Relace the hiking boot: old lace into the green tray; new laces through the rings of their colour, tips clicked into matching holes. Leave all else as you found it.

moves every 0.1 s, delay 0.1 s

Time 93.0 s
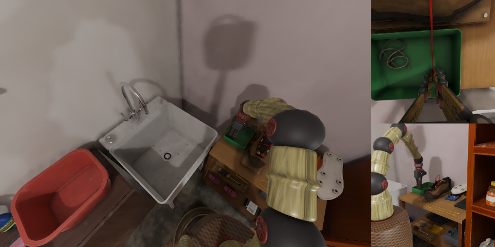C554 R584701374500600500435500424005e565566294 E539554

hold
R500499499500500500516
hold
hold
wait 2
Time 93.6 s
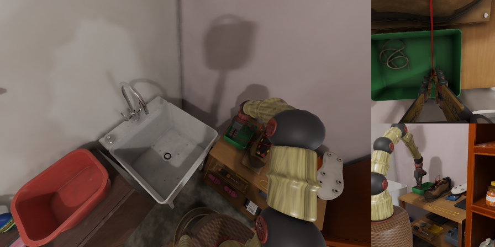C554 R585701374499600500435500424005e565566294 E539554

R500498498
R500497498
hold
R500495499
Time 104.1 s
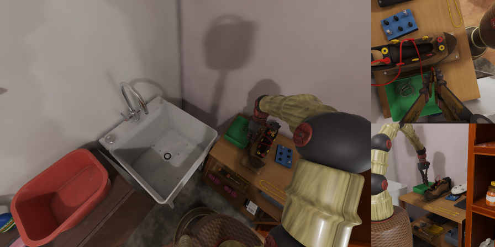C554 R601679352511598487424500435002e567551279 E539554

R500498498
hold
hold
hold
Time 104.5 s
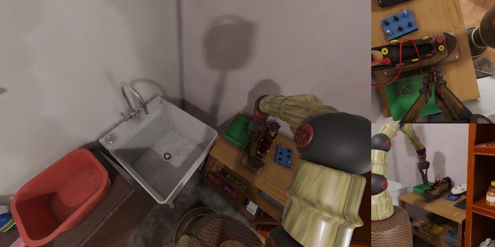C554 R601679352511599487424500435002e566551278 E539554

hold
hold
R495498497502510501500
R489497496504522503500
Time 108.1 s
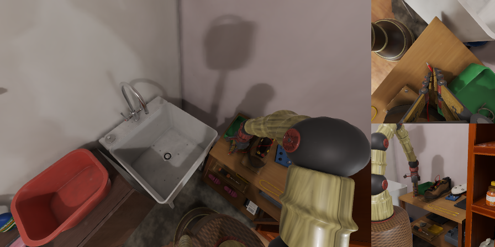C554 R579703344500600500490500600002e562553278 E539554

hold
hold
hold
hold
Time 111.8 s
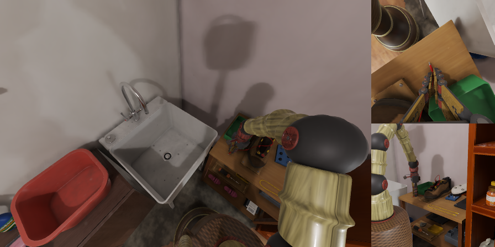C554 R579704344500600500464500593002e562553279 E539554

hold
hold
hold
R500492499
R500485499
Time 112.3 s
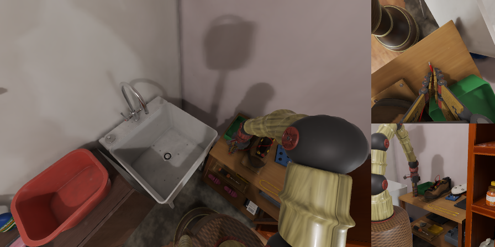C554 R579704344500600500464500593002e562553279 E539554

R500473499
R500466500500499500500
R502461509500493500500
R505464518500484500500
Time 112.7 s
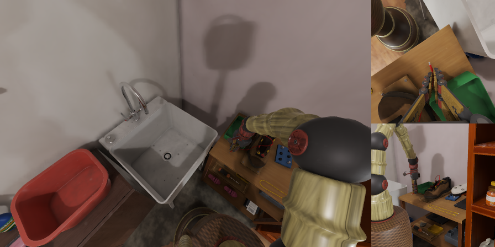C554 R578697344500600500464500593002e561549274 E539554

R510470531500474500500
R514476541500467500500
R519482543499463500500
R523487538499462500500
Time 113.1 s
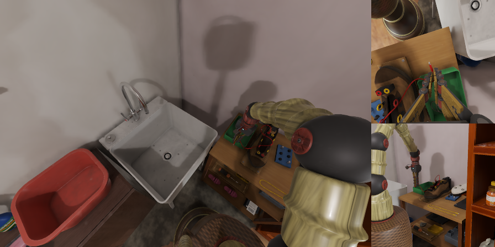C554 R582682356500600500435500576002e562548276 E539554

R523491522499460501500
R521492505497457502500
R518493489495454501500
R516494480493452500500
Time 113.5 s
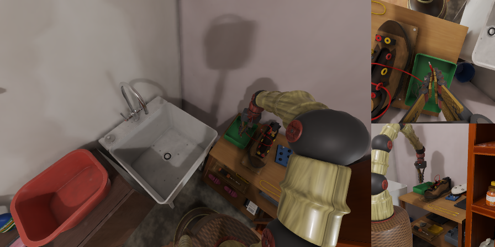C554 R590679366499600497407500536002e566554282 E539554

R514495476493453498500
R513496476493455497500
R513498477494461497500
R512501480496470498500
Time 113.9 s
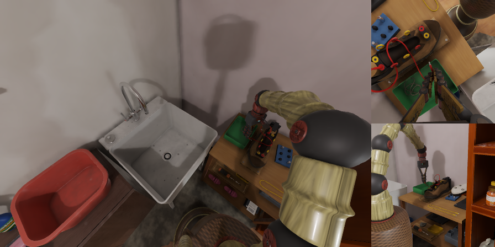C554 R596677359504599489405500470002e567552281 E539554

R509502485498481499500
R506502490500489500500
R503500495500495500500
hold
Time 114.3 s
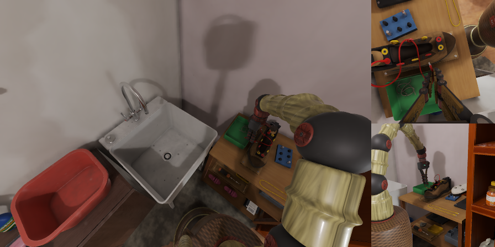C554 R601678352511599487424500436002e567551278 E539554

hold
hold
R500499498501500500500
R501500497
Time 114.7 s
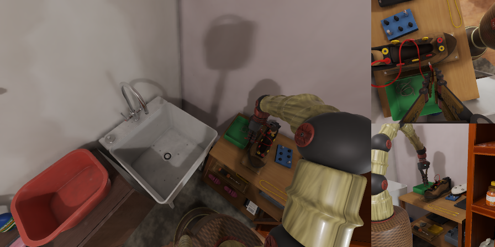C554 R601678352511599487424500434002e567551278 E539554

R502502496501500501500
R502503496502500501500
R502504496502500501500
R501503496502500501500
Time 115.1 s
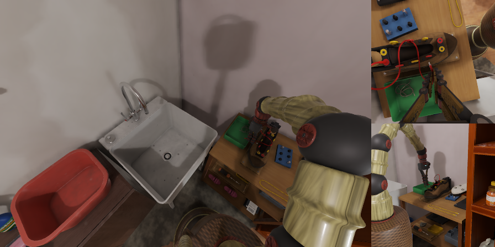C554 R602679351510599488424500434002e567550278 E539554

R501503496501500502500
R502503496501500502500
R503502496501500501500
R503500496
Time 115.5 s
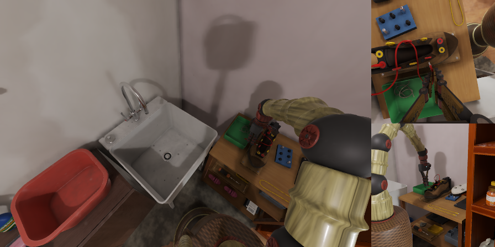C554 R602682350508599490424500434002e568550277 E539554

R504498496501500500500
R505498495
R505498495
R505498495
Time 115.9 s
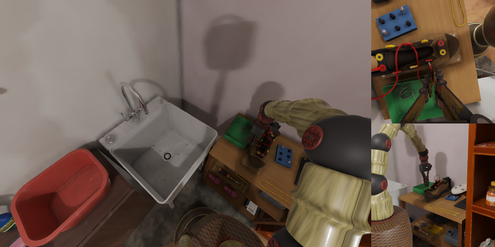C554 R604682349508599492425500434002e569550276 E539554

R505497496
R505497496
R504497496
R504497496499500499500
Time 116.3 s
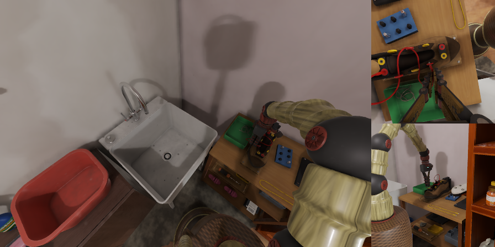C554 R606682348508599491424500434002e570550275 E539554

R503497497497500497500
R502497499494500495500
R500498500492500493500
R499498500491500492500
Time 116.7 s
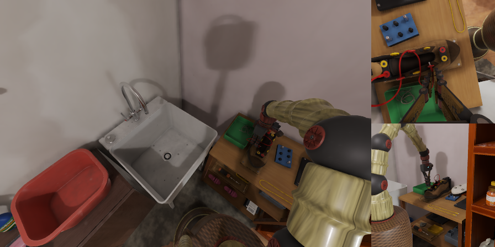C554 R607681347510599489424500434002e569551277 E539554

R499498500491500491500
R499497500491500492500
R499498500491500492500
R500498500491500492500
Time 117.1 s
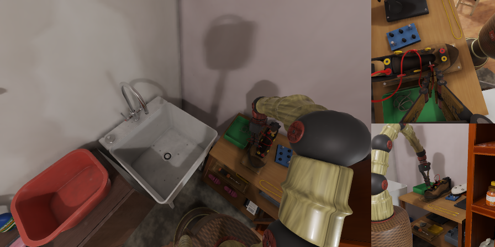C554 R607681347522594474425500434002e567555283 E539554

R500498499491500492500
R499499499491500492500
R500499498491500492500
R500500498491500491500
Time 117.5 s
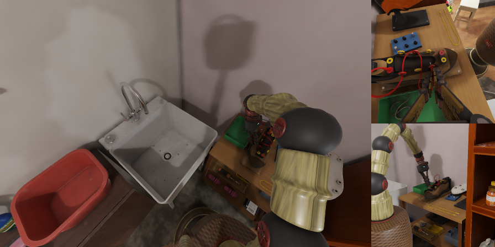C554 R607681348532587462424500434002e564560290 E539554

R501500498491500491500
R500500499491500492500
R501500499491500492500
R501500498491500492500
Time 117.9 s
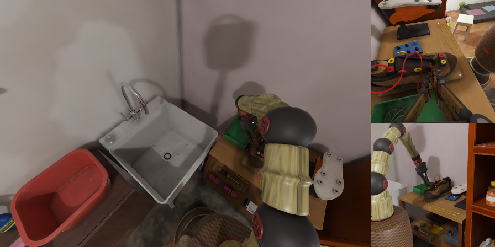C554 R607681347542577452425500434002e562567297 E539554

R501500498491500492500
R501500498491500492500
R501500498491500492500
R501500497491500492500
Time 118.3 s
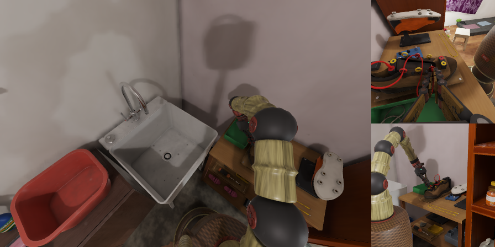C554 R607682347550564442424500435002e560575303 E539554

R502499497492500492500
R502499497493500494500
R503498496496500496500
R503497496
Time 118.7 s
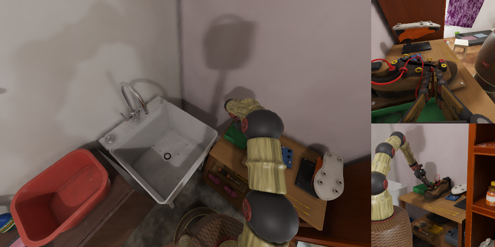C554 R608683347556552435424500435002e558583308 E539554

hold
hold
hold
hold
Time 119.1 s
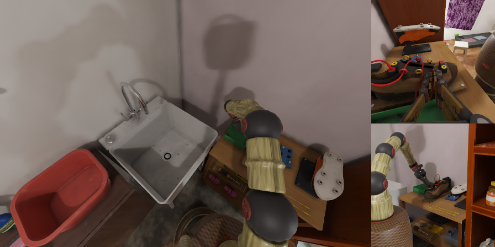C554 R609682346557550435424500435002e558583308 E539554

R500498498500500500515
hold
hold
hold
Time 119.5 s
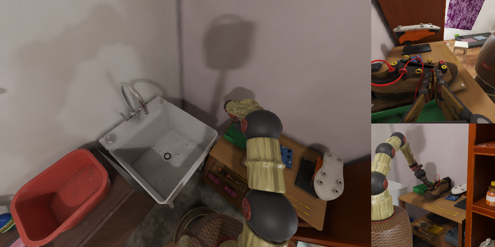C554 R609682346557550435424500435002e558583308 E539554

hold
hold
hold
R500497500
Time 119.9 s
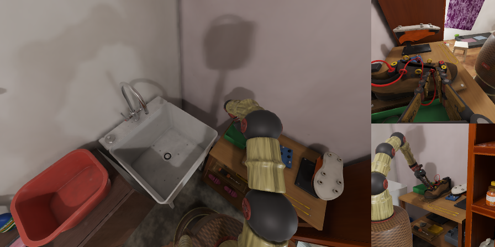C554 R609682346557550435424500435017e558583308 E539554

R499494501
R497489503501500501500
R495485503502499501503
R496484501506497504500
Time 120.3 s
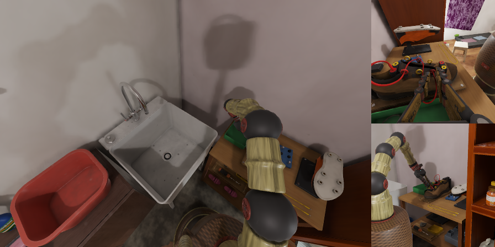C554 R608680347557551435424500435017e558582308 E539554

R497487497511494507500
R501488493516492510500
R502490490519491513500
R503491490521491514500
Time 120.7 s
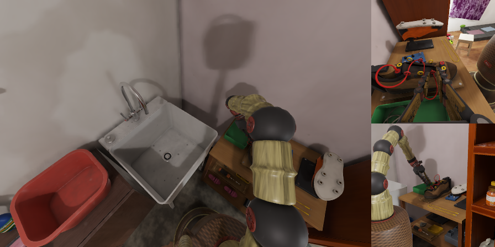C554 R607676347556564447429504429020e557569299 E539554

R503492490521491514500
R504493490521491514500
R504493489521491515500
R505494489521492515500
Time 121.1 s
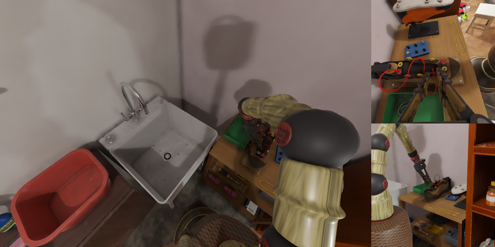C554 R608673343547585477438513423020e559550278 E539554

R506496489521493515500
R508500488521495513500
R509502488521496511500
R508504490517498508500
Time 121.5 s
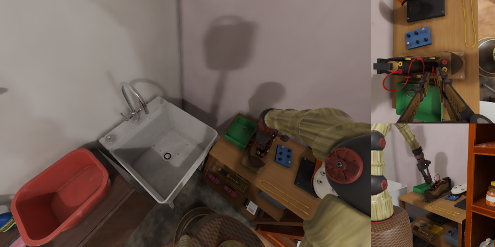C554 R611673340529595508442524422020e562539259 E539554

R507503493512499505500
R504502496506500502500
hold
hold
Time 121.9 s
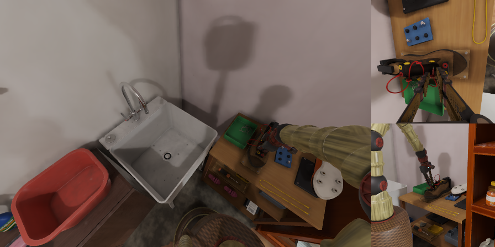C553 R613675337521594526441534427020e564537251 E539554

hold
R501503499500500500495
R502508501
R502512502
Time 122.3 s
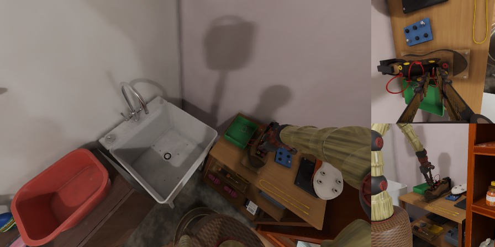C554 R613675337521594526441534427020e565537251 E539554

R502512502
R502510501
R502507501
R502505501
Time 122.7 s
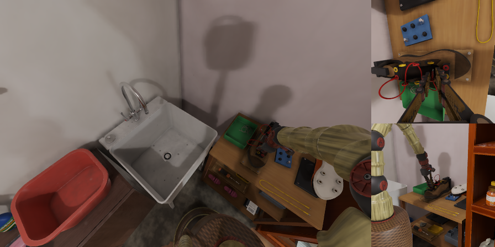C554 R614681338521594526441534427015e566540255 E539554

R501504500
R500502498
R499500497
hold
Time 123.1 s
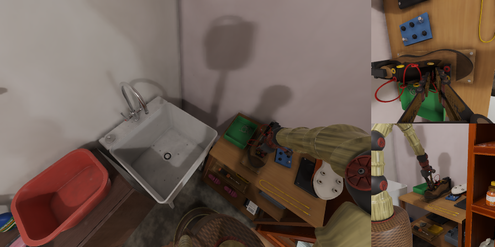C554 R615683339521594526441534427015e567541257 E539554

hold
R500499499500501500485
hold
hold
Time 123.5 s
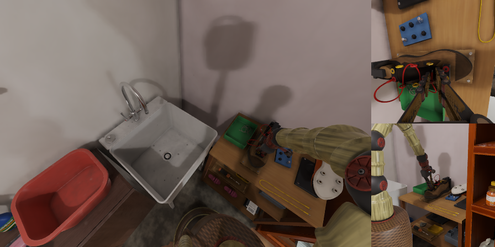C554 R614683338521594526441534427015e567541257 E539554

hold
hold
hold
hold
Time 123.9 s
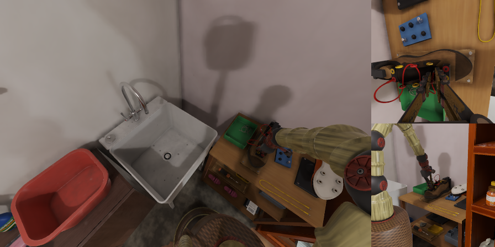C554 R614683338522594526440534427009e567541257 E539554

hold
hold
hold
hold
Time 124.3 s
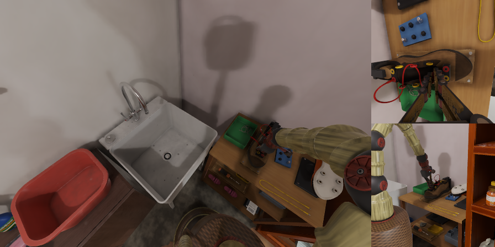C554 R614683338522594526440534427004e567541257 E539554

hold
hold
R500497498
R501496497
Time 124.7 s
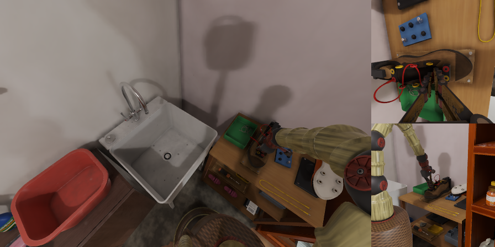C554 R614683338522594526440534427004e567541257 E539554

R502494495
R503492493
R502489493499500501500
R502485493497500502500
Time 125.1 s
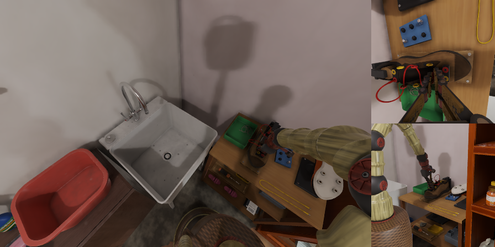C554 R615682337522594526441534427004e567540255 E539554

R501482495493500505500
R500481497489500509500
R498481500486500512500
R498483501485500513500
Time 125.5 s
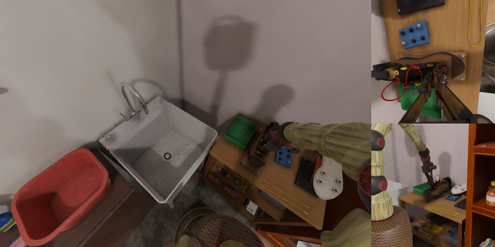C553 R615675335515597518439523425004e568538255 E539554

R498486500488500510500
R499491499492500507500
R499494498
hold
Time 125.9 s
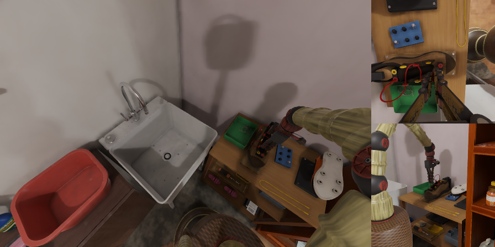C554 R614670335501600501437501422004e571540260 E539554

hold
hold
R496499502500508500500
R491499505500518500500
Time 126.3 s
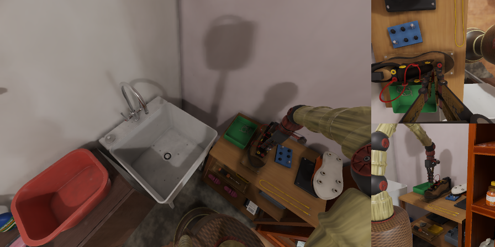C554 R614670336500600500437500422004e572540260 E539554

R483500509500533500500
R476500512500545500500
R471502514500553500500
R469505512501556501500
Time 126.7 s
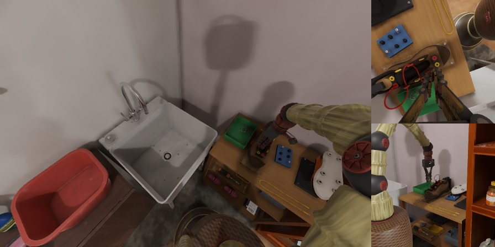C554 R608670339500600499410500456004e569541262 E539554

R468512507501557501500
R467517503501558501500
R465521500500558500500
R465523499500558500500
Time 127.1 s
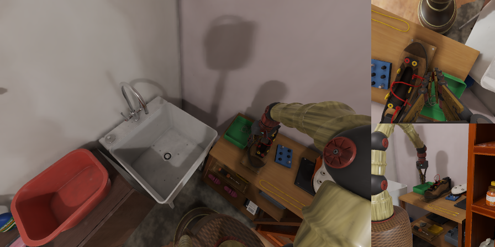C554 R595675343500600500406500535004e565542266 E539554

R465524498501558501500
R465524498501557501500
R467523498501553501500
R470524498500546500500
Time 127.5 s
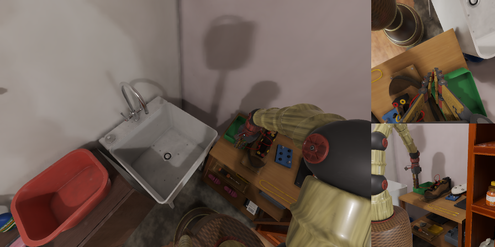C554 R582684343500600500453501588004e561544270 E539554

R477524500501532500500
R485524500501517501500
R494520499501507501500
R501516498
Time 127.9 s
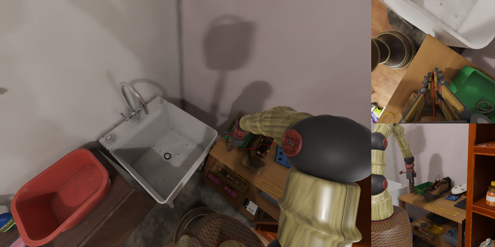C554 R571696344500600500509500600004e558549275 E539554

R503510498
R503505498500500500500
hold
hold
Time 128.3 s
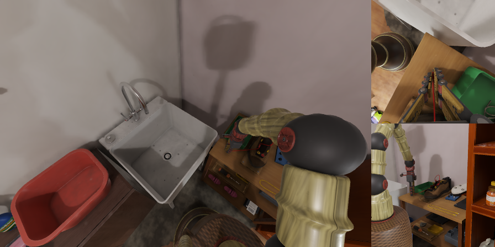C554 R571701344500600500511500599004e558551278 E539554

hold
hold
R500498499500500500500
hold
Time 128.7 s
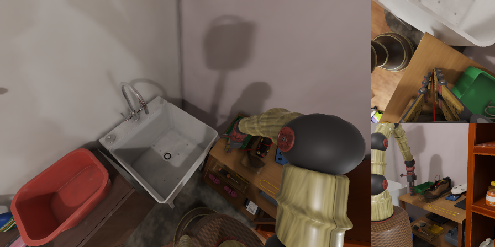C554 R571701344500600500511500599004e558551278 E539554

hold
hold
R500498498500500500516
hold
hold
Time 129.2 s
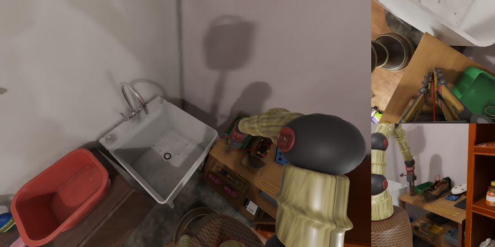C554 R571701344500600500511500599004e558551278 E539554

hold
hold
hold
hold
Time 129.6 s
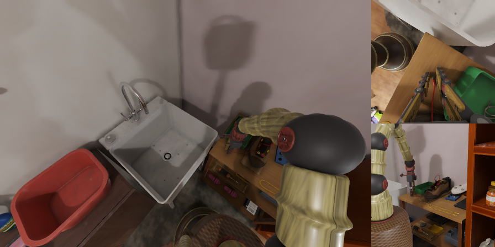C554 R571701344500600499511501599021e558551278 E539554

hold
hold
hold
R501493498
